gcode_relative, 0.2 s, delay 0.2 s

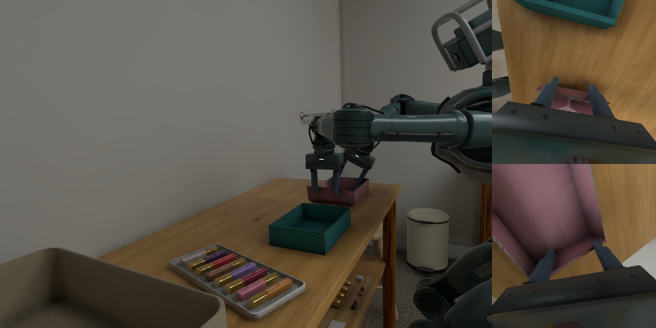R 451 -151 828, 43 -4 -90, 89 -17 43, 73. L 459 126 849, -1 0 -100, 100 -6 -1, 57. Base. Camera 151 1135 1113, 50 -85 -15, -86 -50 -7

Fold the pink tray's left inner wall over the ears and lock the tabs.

T1 G91 G1 X0.0 Y0.0 Z0.0 A0.0 B0.0 C0.0 S72.4
T2 G91 G1 X-1.7 Y-24.3 Z7.4 A-0.5 B-0.1 C0.0 S73.2
